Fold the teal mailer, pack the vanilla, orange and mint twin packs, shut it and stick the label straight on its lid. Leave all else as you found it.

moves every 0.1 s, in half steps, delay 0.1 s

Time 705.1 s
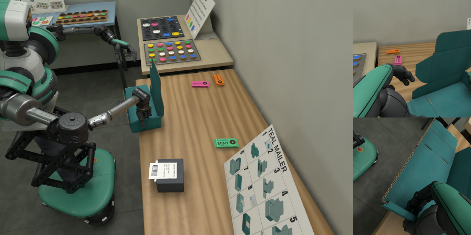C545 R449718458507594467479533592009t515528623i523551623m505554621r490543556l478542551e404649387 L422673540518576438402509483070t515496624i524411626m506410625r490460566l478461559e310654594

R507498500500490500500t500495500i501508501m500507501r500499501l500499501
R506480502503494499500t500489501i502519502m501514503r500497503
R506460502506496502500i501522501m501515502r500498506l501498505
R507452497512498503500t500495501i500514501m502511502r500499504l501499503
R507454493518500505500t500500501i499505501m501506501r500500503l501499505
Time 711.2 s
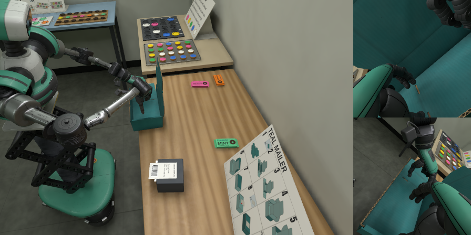C545 R448696470500600500480500598070t515504624i524589626m506589625r490540566l479539559e403647383 L443716514514599501401514495054t515488624i524418626m506419625r490460566l478461559e351683572

hold
R497498501
R499498502
hold
hold
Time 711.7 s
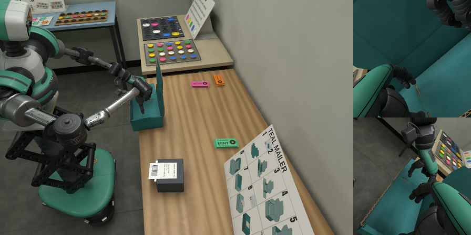C545 R448696470500600500480500598070t515504624i524589626m506589625r490540566l479539559e403647383 L443716514514599501401514495054t515488624i524418626m506419625r490460566l478461559e351683572

hold
R498532525499510497500 L508490524486502500500
R498566547500520493500 L517482547470504502500e475472538
R496592543501520491500 L523480563463504502500e470466545
R499594523501512491500e497528508 L523478563462504504500
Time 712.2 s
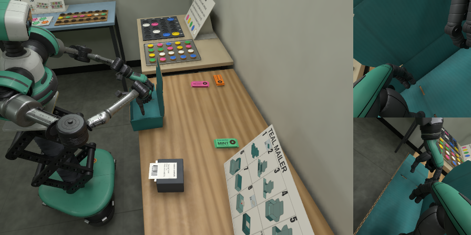C545 R448705476503600500488500599070t515504624i524589626m506589625r490540566l479539559e404649385 L445714519513598488401512495054t515488624i524418626m506419625r490460566l478461559e348680575

R497588508 L523478560462502504500
R499572502501502496500 L521476559463502502500
R498556499498500496500 L518484560463502502500
R500540500 L517486561462500504500
R500522500 L512492563462498504500
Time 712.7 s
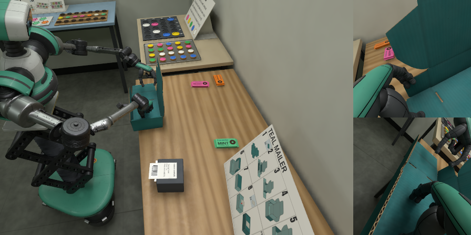C545 R448723478507600500491501600069t515504624i524588625m506590625r490540566l479539559e403656388 L451708533510589456400508494054t515488624i524418626m506419625r490460566l478461559e342673583

R499522497i499502500 L509498563463494505500
Ri500503500 L508504565463492505500
L507506559465494506500
Ri500504500 L504506538476496504500
L503502514
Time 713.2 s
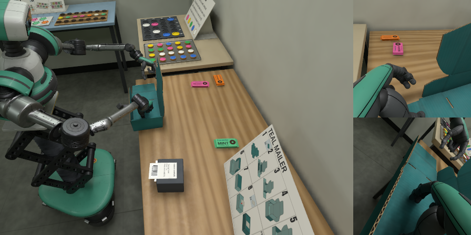C545 R448723478507600501491499600069t515504624i524587625m506590625r490540566l479539559e403657388 L452707548509572431401501487054t515488624i524418626m506419625r490460566l478461559e340674584

Ri500505500
L503500499
Ri500506500
hold
L503504502
Ri500507501 L506504502
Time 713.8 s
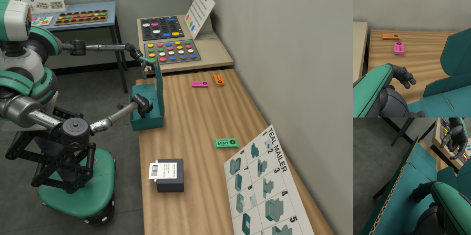C545 R448723478507600501491500600069t515504624i524587625m506590625r490540566l479539559e403657388 L452707549510571430401501487054t515488624i524418626m506419625r490460566l478461559e339674583

hold
hold
Ri499508500
Ri499508499
Rt500501500m500499500 L523508501
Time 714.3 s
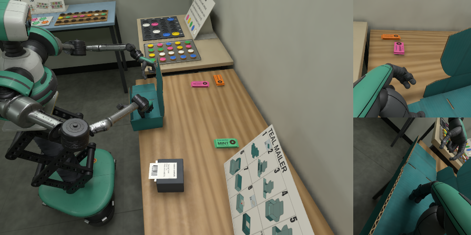C545 R448723478507600502491499600069t515504624i524588626m506590625r490540566l479539559e403657388 L453707549510571430401501487054t515488624i524418626m506419625r490460566l478461559e340675583

Rt500506500i500503499m500497500r500500499 L562518497497500501500
Rt501510500i500499500m500495500r500500497l500500497 L594526492
Rt501507500m500497500l501500497 L603528489496500499500
Rt501505500m500499500r500500497 L587530476497500501500
Rt500501500m500502500r500500497l500501498 L558532452
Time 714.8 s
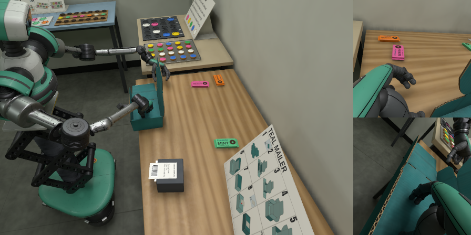C545 R448723478507600501491499600063t515508624i524587626m506585625r490540563l479539557e403657388 L470712547509568428401500488054t515488624i524418626m506419625r490460566l478461559e356677573

Rt500499500r500501498 L528530439500500500500
Ri499501500m500502500 L501526443500502500500
Rt500498500r500501501l500500501 L481518459500508500500
Ri500502500m500501500r500500502 L465506473500516500500
Rl500500502 L460500476500524500500
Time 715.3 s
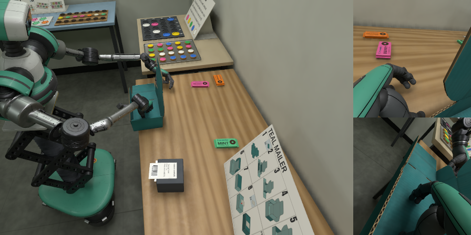C545 R448723478507600501491499600064t514508624i524586625m506588625r490541562l479540556e403657388 L473717534506568427400500492054t515488624i524418626m506419625r490460566l478461559e362679565

Rm500501500r500500502 L464498471500526500500e491500511
L469498463496526499500e499500502
Rt501498500l501500501 L475500457492526502500
L483502453486524503500
L492502450481520504500t500503501
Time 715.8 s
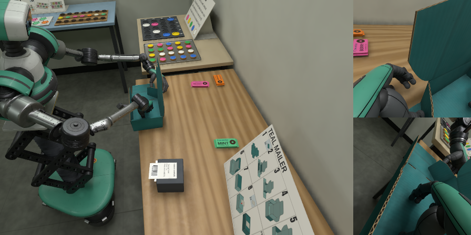C545 R448723479507600501491499600065t515507624i524586625m506589625r490541564l479540558e403657388 L463717525489566425401500514053t515486624i524418626m506419625r490460566l478461559e361680566

Rr500500501 L499502458483512503500
L503502478492506502500t501503500
hold
Lt502501500
Lt502500500
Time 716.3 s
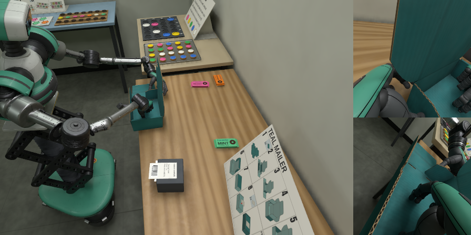C545 R448723479507600501491499600065t515507624i524586625m506589625r490541565l479540558e403657388 L462716519482559421403501522056t514490624i524418626m506419625r490460566l478461559e364681561

L503502499t501497500i500503500m500502500
L504502493496500502500t501491500i500508500m500508500
L506504487491500503500t501488500i500512500m500512500
L507504483488498504500t501488500i500512500m500512500
L505504484489498502500t501501500i500513500m500512500
L508506488489500502500t501500500i500506500m500505500
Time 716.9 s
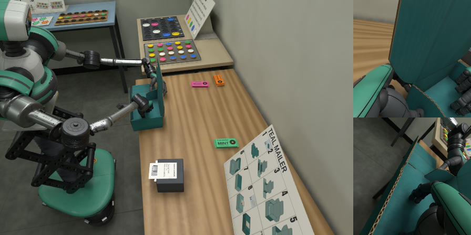C545 R448723479507600501491499600065t515507624i524586625m506589625r490541565l479540558e403657388 L463716516482554418402500522037t514482625i524430626m506430625r490460566l478461559e365682559

L508506488489502502500t501493499i500501499m500499499r500500499l501500499
L508504488491500503500t501489498m500497499r500500498l501500498
L505504492493500503500t501487498i500503499m500502499r500500497
L507504497494500501500t501492499i499504499
L508504498494500501500i499504499l500500499
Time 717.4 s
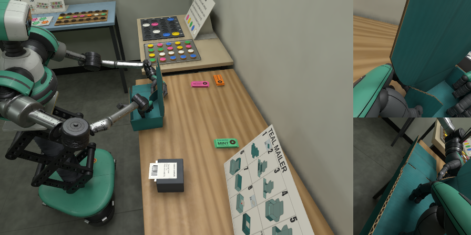C545 R448723478507600501491499600065t515507624i524586625m506589625r490541565l479540558e403657388 L464717514481547414402500522027t515476624i524434625m506434624r491460564l479461558e368682555

Lt500494499i499505499m500503500r499499498l500499499
L507502500t500493499m500503500l500499498
Lt501491498i500505499m500503499r500499498l500500498
L506502502499500502500t501491498i500505499m500504499r500499497l500500498
Lt501491498i500506499m500504499l500499498
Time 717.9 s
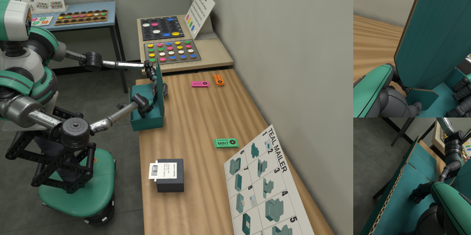C545 R448723478507600501491499600065t515507624i524586625m506589625r490541565l479540558e403657388 L465717513480545413402500522016t516470623i523439624m506439624r490459562l479460556e370681554

Lt500492498i499507499m500504499r500499498l500499498
L503502502t500492498i499507498m500504499r500499498l500499498
Lt500491497i499509497m500504499r500499498
Lt500492498r500499498l500499498
L502502501t500494498i499508498m500502500
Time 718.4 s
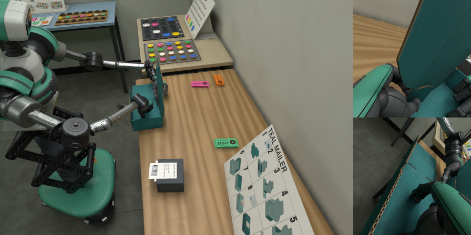C545 R448723478507600501491499600065t515507624i524586625m506589625r490541565l479540558e403657388 L465717513480544412402500522004t516464622i523443624m506446622r490457558l478459552e371681553

Lt500492498i498509498m500502500r500500499
Lt500491497i498509497m500503499
Lt500492497i499508497m500503499
Lt500497499i500502499m500501499
Lt500501500i500499500m500499500
Lt500501500i500498500m500498500
Lt500502500i500498500m500497500
Lt500502500i500498500m500497500
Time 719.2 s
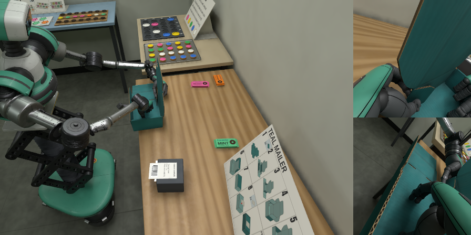C545 R448723479507600501491499600065t515507624i524586625m506589625r490541565l479540558e403657388 L465717514480544412402500522008t516466623i524441625m506445623r490457556l478458551e371681553

Lt499506500i500493500m500492501r500500502l500501501
Lt499514501i500485500m500485502r500503503l500500503
Lt498522501i500482500m500481502r500502506l500501504
Lt499528499i500482500m500479501r500500504l501503504
Lt499530497i500483500m500480501r500500503l501502504
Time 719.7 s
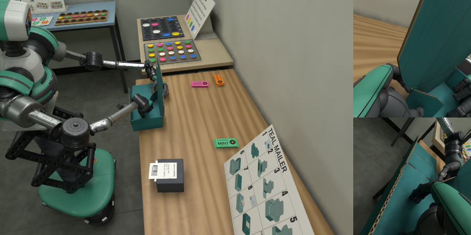C545 R448723478507600501491499600065t515507624i524586625m506589625r490541565l479540558e403657388 L465717514480544412402500522045t515486624i524424625m506426625r490460561l478459555e370681553

Lt500514499i500487500m500486500r500500502l501501503
Lt500501501i500493500m500492500r500500502
Lt500494502r500500502l500500502
Lt500494501r500500502
L502502501
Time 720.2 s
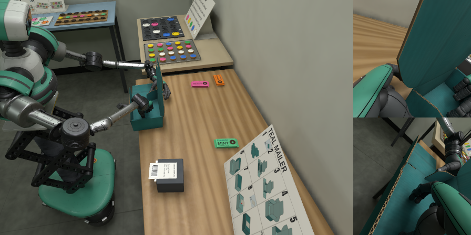C545 R448723478507600501491499600065t515507624i524586625m506589625r490541565l479540558e403657388 L465717513480544412402500522078t515502624i524409625m506408625r490459565l479461559e371681553

Lt501497500
L501502503t501498501
L501500503501500498500
L499500502503500499500
L499500502504500501500t500501500
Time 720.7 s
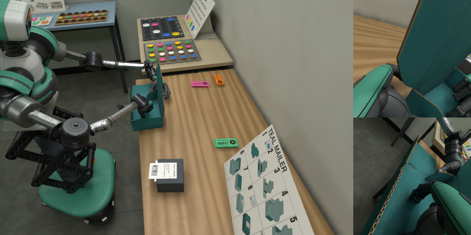C545 R448723478507600501491499600065t515507624i524586625m506589625r490541565l479540558e403657388 L465717514481545413402501522075t515499625i524409625m506408625r490459566l478461559e370681553

L498502503506500499500
L498500503506500499500
L498500506507500497500
L498498511508500498500
L496498514511500498500
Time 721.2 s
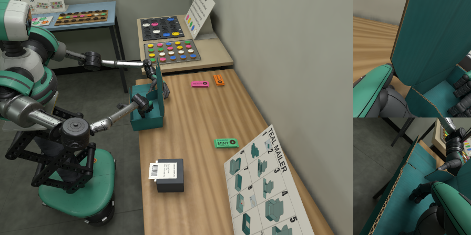C545 R448723478507600501491499600065t515507624i524586625m506589625r490541565l479540558e403657388 L464717515481550415402501522076t515500625i524409625m506408625r490459566l478461559e368682556

L497498515513500499500
L499500521514498497500
L497498529514496497500t500499500
L493498558519492496500t500498500
L491492583522488495500
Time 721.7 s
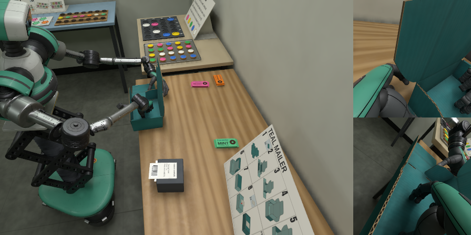C545 R448723478507600501491499600065t515507624i524586625m506589625r490541565l479540558e403657388 L462716521484560422402500520076t515499625i524409625m506408625r490459566l478461559e364682561

L475486593522490493500e449484563
L456480589517496492500
L444480578515500488500
L439482563516500487500
L432490539519500482500
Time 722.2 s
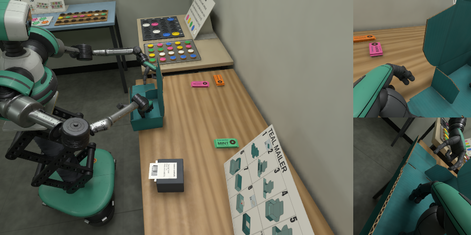C545 R448723479507600501491499600065t515507624i524586625m506589625r490541565l479540558e403657388 L453713543494573432401506515074t515498625i524409625m506408625r490459566l478461559e351678575

L426496518520502477500
L422502502520504473500
L421504496521504471500e397458540
L419506492523502472500
L422506492523502472500
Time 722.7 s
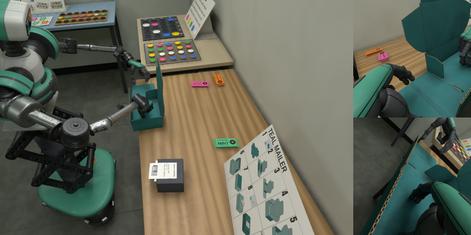C545 R448723479507600501491499600065t515507624i524586625m506589625r490541565l479540558e403657388 L435712547510584446404523518074t515498625i524409625m506408625r490459566l478461559e325672587

L434508491518504476500e435426527
L448508492515504481500
L455508492514502483500e461456508
L451512487515502484500e452482497
L443522482519502482500e443498489
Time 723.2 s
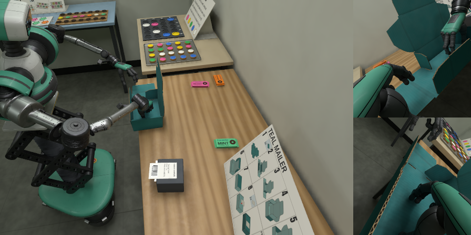C545 R448723479507600501491499600065t515507624i524586625m506589625r490541565l479540558e403657388 L418714545529588462412540525074t515498625i524409625m506408625r490459566l478461559e309655594

L440526478522502481500e444500487
L449526476520502484500e448512485
L459524475518504488500e440540468
L463522476517502489500e438554457
L475516484513502492500e455538466
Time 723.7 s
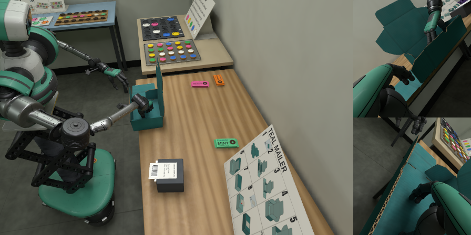C545 R448723478507600501491499600066t515507624i524586625m506589625r490541565l479540558e403657388 L405719539542588477419548534074t515498625i524409625m506408625r490459566l478461559e294658589

L490508493e483514486
Le498500499
hold
hold
L511508483498498499500
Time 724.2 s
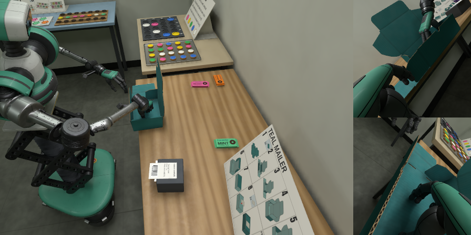C545 R448723478507600501491499600066t515506624i524587625m506589625r490541565l479540558e403657388 L403720538545587480421549537074t515498625i524409625m506408625r490459566l478461559e288663584

L521512464498496496500
L530510458497494493500
L533508464
L540504483498502499500
L548498500501510503500
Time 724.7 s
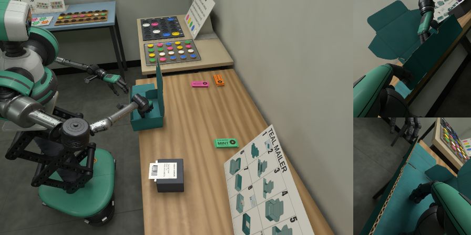C545 R448723478507600501491499600066t515507624i524587625m506589625r490541565l479540558e403657388 L409722530548585480422552534074t515498625i524409625m506408625r490459566l478461559e287680573

L554494509503516507500
L558492507503518509500
L558490500507522512500
L555490493509528515500
L548488486512528518500
